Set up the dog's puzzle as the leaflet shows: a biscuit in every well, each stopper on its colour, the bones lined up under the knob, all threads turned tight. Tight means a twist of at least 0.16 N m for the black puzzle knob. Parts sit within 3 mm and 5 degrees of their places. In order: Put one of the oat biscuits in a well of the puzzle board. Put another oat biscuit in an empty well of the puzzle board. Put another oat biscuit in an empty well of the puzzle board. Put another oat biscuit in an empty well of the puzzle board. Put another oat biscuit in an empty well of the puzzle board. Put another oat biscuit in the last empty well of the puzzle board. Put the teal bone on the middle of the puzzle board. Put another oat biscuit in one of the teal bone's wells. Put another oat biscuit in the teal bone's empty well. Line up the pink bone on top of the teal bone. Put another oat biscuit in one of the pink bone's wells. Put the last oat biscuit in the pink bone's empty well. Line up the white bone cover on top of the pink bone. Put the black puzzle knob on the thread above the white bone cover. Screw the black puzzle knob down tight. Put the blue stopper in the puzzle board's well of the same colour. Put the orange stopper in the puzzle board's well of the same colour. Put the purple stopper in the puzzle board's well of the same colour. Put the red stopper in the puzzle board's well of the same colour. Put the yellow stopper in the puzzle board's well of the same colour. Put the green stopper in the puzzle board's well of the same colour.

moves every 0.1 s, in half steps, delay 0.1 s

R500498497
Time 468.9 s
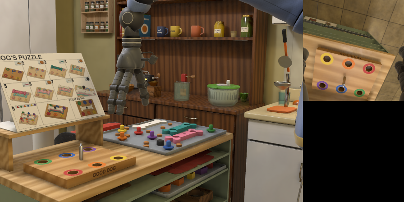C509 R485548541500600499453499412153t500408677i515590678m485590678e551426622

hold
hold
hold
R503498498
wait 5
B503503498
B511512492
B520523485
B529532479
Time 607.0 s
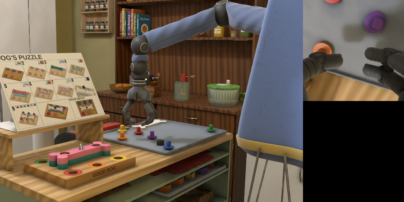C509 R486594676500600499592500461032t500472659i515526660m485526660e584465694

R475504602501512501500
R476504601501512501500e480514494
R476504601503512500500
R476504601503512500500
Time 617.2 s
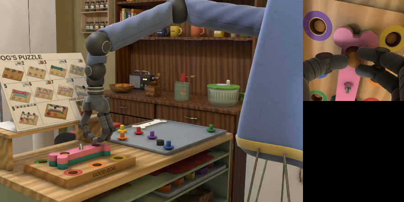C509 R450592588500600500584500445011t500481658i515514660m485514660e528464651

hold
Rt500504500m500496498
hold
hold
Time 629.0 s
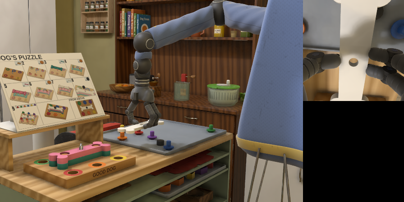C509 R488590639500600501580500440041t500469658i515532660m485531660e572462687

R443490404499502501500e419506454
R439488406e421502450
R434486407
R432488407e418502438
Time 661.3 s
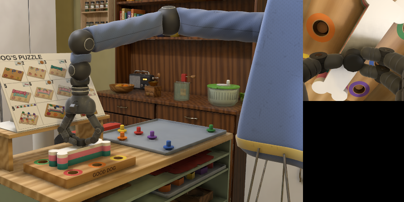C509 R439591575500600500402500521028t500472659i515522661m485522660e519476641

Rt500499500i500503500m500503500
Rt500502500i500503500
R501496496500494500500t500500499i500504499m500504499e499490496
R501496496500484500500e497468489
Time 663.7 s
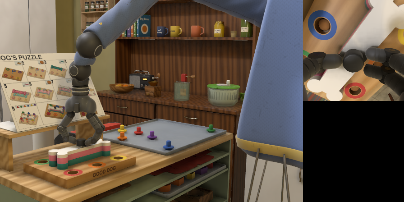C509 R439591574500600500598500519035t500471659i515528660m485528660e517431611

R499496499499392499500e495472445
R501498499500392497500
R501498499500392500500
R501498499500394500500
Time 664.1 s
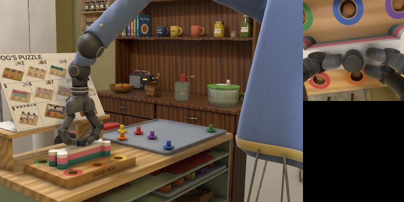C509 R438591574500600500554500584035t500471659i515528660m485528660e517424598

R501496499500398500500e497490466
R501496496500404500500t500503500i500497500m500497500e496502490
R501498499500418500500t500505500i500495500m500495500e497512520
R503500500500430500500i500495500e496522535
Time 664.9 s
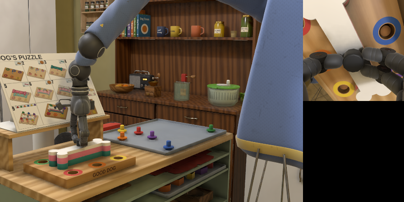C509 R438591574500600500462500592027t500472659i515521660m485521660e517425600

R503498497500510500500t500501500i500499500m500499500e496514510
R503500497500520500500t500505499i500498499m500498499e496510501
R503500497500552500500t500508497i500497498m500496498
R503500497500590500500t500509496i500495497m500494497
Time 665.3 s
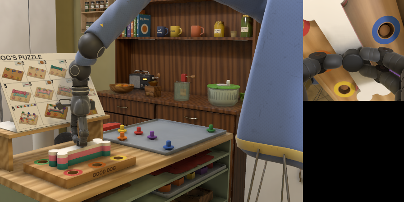C509 R438591574500600500481500598024t500473659i515519660m485520660e517426603

R501500499500608500500i500494497
R501500499501612501500t500507497
R501498499501612501500e497546551
R500498497499608501500
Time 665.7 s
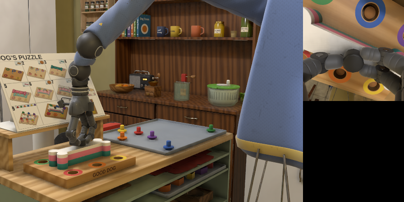C509 R439591575500600500558500581023t500474658i515519660m485520660e517435615

R500498497499608501500
R501498499501608501500e497550540
R500498497501606501500
R500498497500606500500e497548531
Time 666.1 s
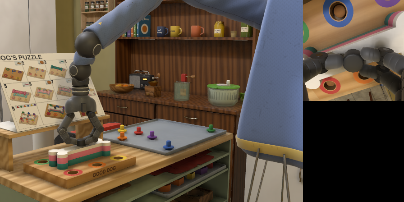C509 R439591575500600500597500525024t500474658i515519660m485520660e518444625

R500498497500606500500
R500498497501606501500
R500498497500606503500
R500498497499604501500e500548525
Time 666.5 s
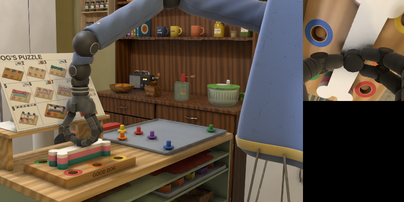C509 R439591575500600500586500448024t500474658i515520660m485520660e518455632

R500498497500602500500
R500498497501602501500
R500498497501602501500
R500498497500602500500e499546516
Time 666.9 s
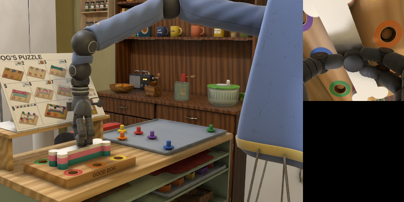C509 R439591574500600500516500401024t500474658i515520660m485520660e519464637

R500498497500600500500
R500498497501602501500e500538511
R500498497501602501500
R500498497500602500500
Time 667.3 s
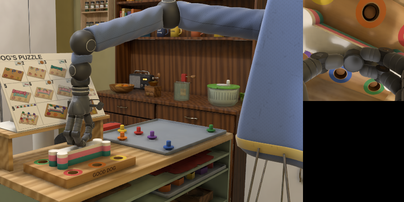C509 R439591574500600500443500418024t500474658i515520660m485520660e519472640

R500498497500602500500e497536503
R500498497500600500500
R500498497500598500500
R500498497500592500500e499524501
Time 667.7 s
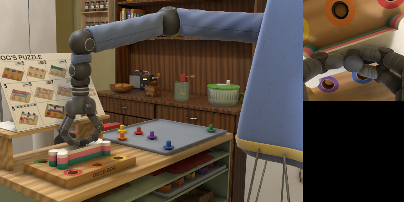C509 R439591574500600499402500478023t500474658i515519660m485520660e519480642

R500498497501578501500e497490494
R500498497501556501500e494468486
R500496497500528500500
hold
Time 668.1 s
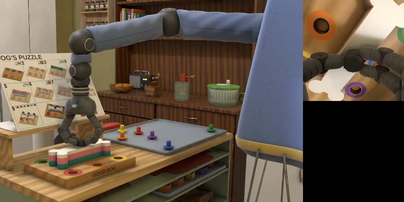C509 R439591574499600500402499521023t500474658i515519660m485520660e519476641

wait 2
Rt500506497
Rt500503499i500497499m500497499
Rt500499500i500501500m500501500
Rt500498500i500502500m500502500
Rt500497500i500504500m500503500
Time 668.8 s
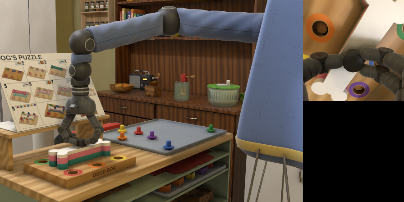C509 R439591574500600500402500521026t500472659i515520660m485521660e519476641

Rm500503500
hold
Rt500501500i500503500m500502500
Rt500502500m500502500
R503498497501492499500t500499500i500505500m500504500e496484490
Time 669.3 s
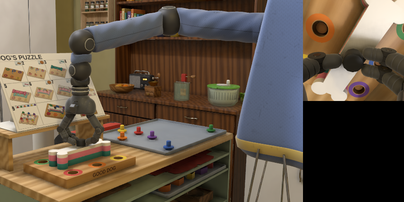C509 R438591574500600500402500521031t500471659i515524660m485524660e519476641

R503498497501480499500t500499500e494462483
R500496497500452500500e497456486
R501496496500420500500i500501500
R501498499500402500500e497462483
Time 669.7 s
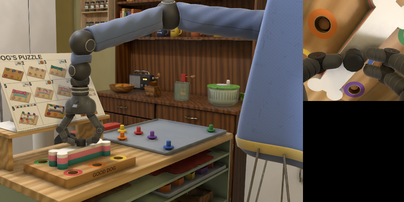C509 R439591574500600500401500485035t500470659i515528660m485528660e518467638

R501498499500398500500
R501498499500400500500
R501498499501408499500
R501498499501414499500
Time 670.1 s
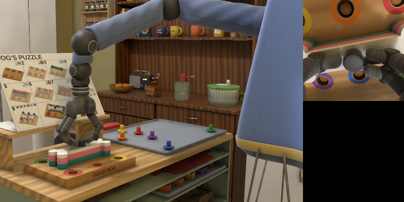C509 R439591574500600500430500428036t500470659i515528660m485528660e518460635

R500496497499410499500
R500498497499404499500
R501496499500400500500
R501498499500398500500e496462470
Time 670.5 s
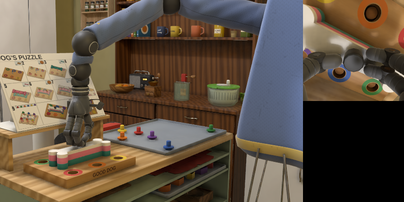C509 R439591575500600500492500400036t500470659i515528660m485528660e518453631

R501498499501396499500
R500498497500396500500
R501498499500394500500e497460463
R500498500500392500500
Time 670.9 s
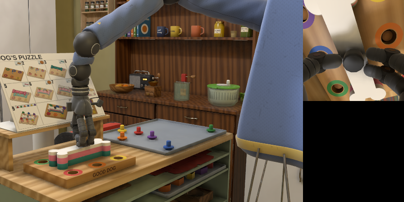C509 R439591575500600500565500424036t500470659i515528660m485528660e518443624

R500496497500394500500e497458455
R501496499500394500500
R501496499500394500500
R501498499500394500500e494468449
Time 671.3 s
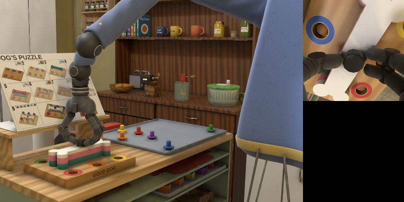C509 R439591575500600500600500504036t500470659i515528660m485528660e517433614

R500498497500392500500
R500498497500390500500
R501498499500388500500e495474442
R501496499500394500500
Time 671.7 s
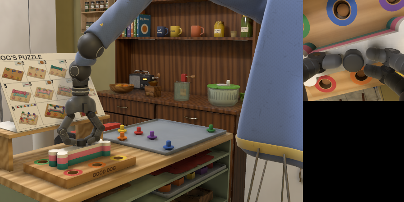C509 R438591575500600500565500576036t500470659i515528660m485528660e517425601

R500496497501402499500
R501498499500410500500t500506500i500495500m500495500e494500480
R500498497499422499500e497516523
R503498500499442499500i500495500m500495500e497522537
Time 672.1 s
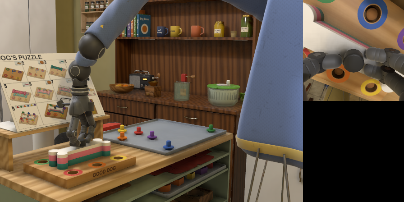C509 R438591574500600500503500600029t500474659i515525660m485525660e517423596

R501498501500464500500t500498500i500495500m500495500e499518527
R503498500500482500500i500495500m500495500e499514518
Ri500495500m500494500e497516520
R503498497500504500500i500495500m500500499e496518524
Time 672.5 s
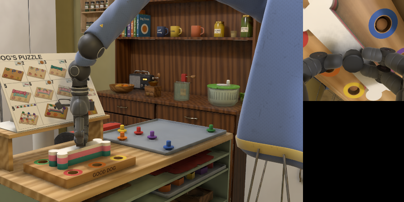C509 R438591574500600500485500599027t500472659i515520660m485521661e517425601

R501500499501514501500t500503499i500499499m500498499e497522528
R501500496501536501500t500508497i500497497m500496497e497542557
R501500496500572500500t500511495i500494496m500492496e498570588
R501498499500600500500t500511496i500492496m500491496
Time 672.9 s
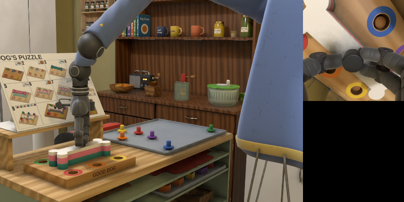C509 R438591574500600500514500599024t500474658i515520660m485521660e517433613

R501498499500610500500t500510496i500490496m500490496
R503498497501610501500
R503498497501608501500
R501498496500604500500
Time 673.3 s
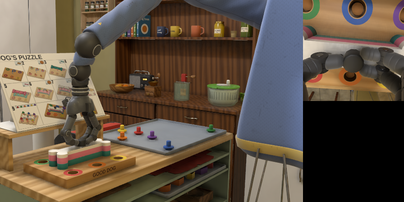C509 R439591575500600500581500558023t500474658i515519660m485520660e518444624

R500498497499604501500
R500498497499604501500e499548530
R500498497500606500500
R500498497501604501500
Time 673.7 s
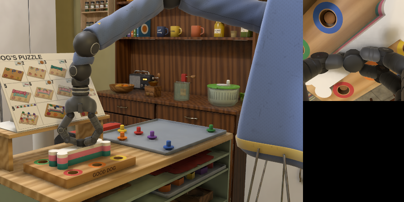C509 R439591575500600500600500494023t500474659i515519660m485520660e518454631

R500498497501596501500
R500498497500588500500e500538517
R500498497499588501500e499522507
R500498497501594501500
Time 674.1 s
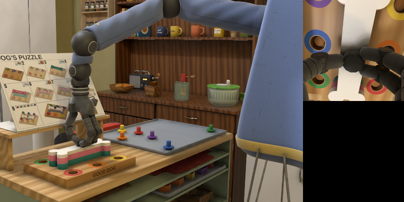C509 R439591575500600500572499430023t500474659i515519660m485520660e518461636

R500498497501598501500
R500498497501598501500e499542513
R500498497501600501500
R500498497501600501500
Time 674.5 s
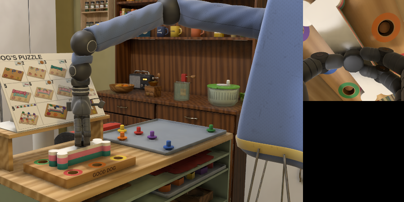C509 R439591574500600500507500400023t500474659i515519660m485520660e519469639

R500498497500598500500e500532508
R500498497500586500500e497496494
R500498497501572501500e496466484
R500498497501558501500e497476489
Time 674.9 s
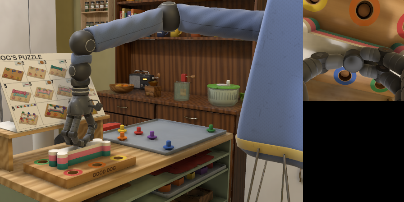C509 R439591574500600500438500421023t500474659i515519660m485520660e519469639

R499498499500548500500e496482487
R500498500500538500500e497480489
R500498500501530501500
R500498500501518501500
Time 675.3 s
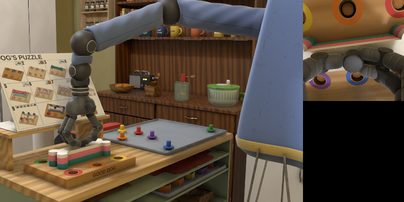C509 R439591574500600500418500443023t500474659i515518660m485521661e518465638

hold
R499498501501502499500
hold
hold
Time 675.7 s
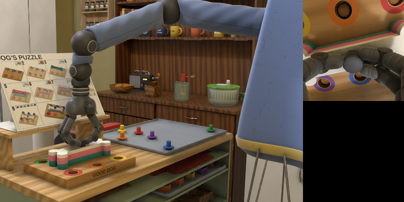C509 R439591574500600500416500445023t500474659i515518660m485521661e518466637

R499498501500530500500e500510503
R499498501501554501500
R500498503501542501500
R499498504500518500500
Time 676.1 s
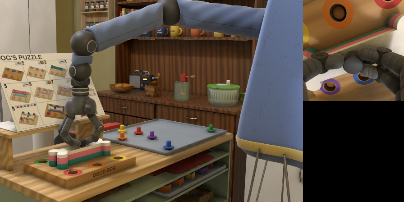C509 R439591573500600500406500467022t500475658i515515660m485522661e518468638

Ri500496497m500488495
hold
Rt500507497i500497498m500490496
R499496504t500503499i500499499m500496499
R499494504t500499500i500501500m500501500
Rt500498500i500502500m500502500
R500494506t500497500i500504500m500503500
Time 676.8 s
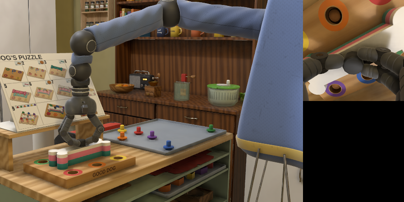C509 R439591573500600500405500469024t500473659i515515660m485523661e518468638

R500492506t500496501i500505500m500504500
R499492504t500494500i500513499m500507499
Rt500497500i500515500m500505499
Ri500513500
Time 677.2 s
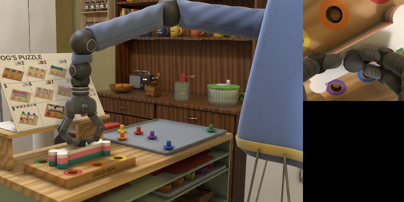C509 R439590575500600500405500469036t500468659i515524659m485529660e519468639

Rt500501500i500504501m500500499
Rm500499500
Ri500498500
hold
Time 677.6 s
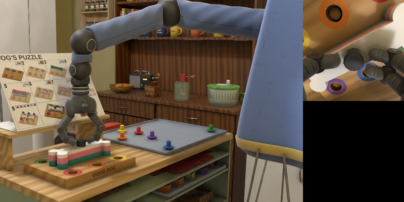C509 R439590574500600500405500469039t500469659i515531660m485530660e519468639

Ri500499500
R501496496
hold
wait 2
R500474497e500460486
